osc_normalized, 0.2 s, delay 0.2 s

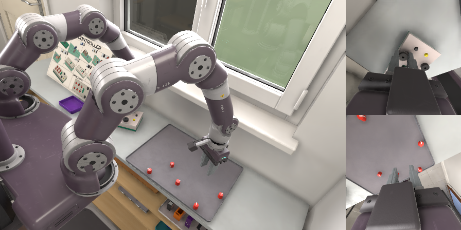R 404 -371 860, 0 0 -100, -39 -92 0, 32. L 500 109 800, 0 0 -100, -70 -71 0, 24. Base. Camera -137 -519 1507, 66 41 -63, 60 -79 13

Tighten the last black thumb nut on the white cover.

[0.000, 0.000, 0.000, 0.000, 0.000, 0.000, 0.32, 0.000, 0.000, 0.000, 0.008, -0.010, -0.624, 0.99, 0.000, 0.000, 0.000]
